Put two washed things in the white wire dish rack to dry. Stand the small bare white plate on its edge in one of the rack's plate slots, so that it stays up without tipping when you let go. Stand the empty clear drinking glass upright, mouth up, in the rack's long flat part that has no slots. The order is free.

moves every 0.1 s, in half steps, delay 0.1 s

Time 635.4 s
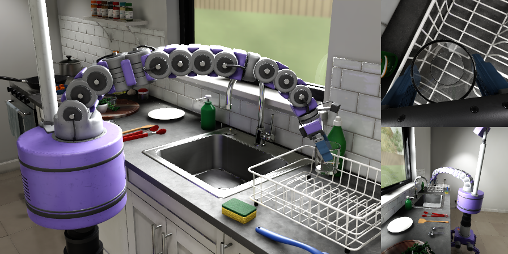C519 R610641570547588487473500404082e524562583

R496560501e513552490
R494544499e509540489
R496528500e507532495
R498516502e506526499
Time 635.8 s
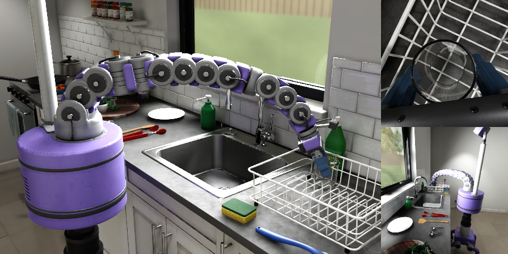C519 R610654570546588487474500404082e526571582

R496510501e506520501
R496504501e506516501
Re504514500
hold
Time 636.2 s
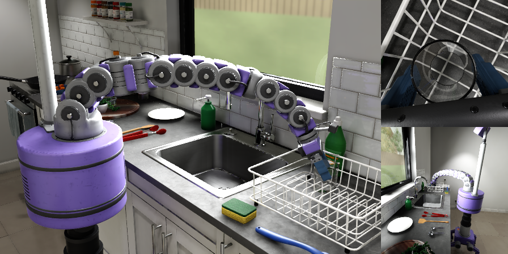C519 R610656570547587487473500404082e526574582

hold
R498496502
hold
hold
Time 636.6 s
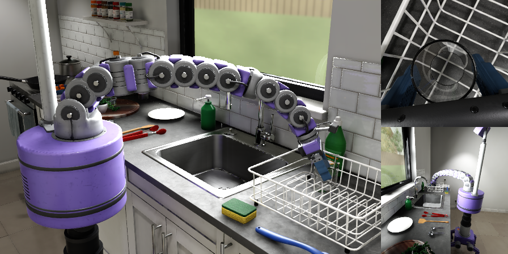C519 R611656570547588487473500404082e526574582

hold
R496496500500500500512
hold
hold
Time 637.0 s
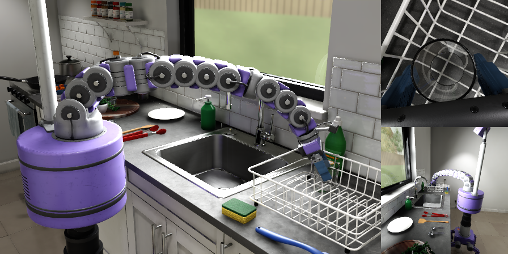C519 R610656570547588487473500404092e527574582

hold
R496496501
R494488501
R492476503
R492456503
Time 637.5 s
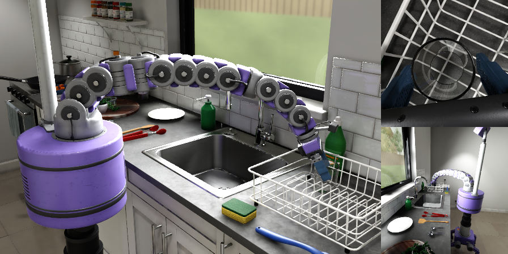C519 R610655570547588487473500404094e526573582

R489436505
R485424508
R476420515
R473428523
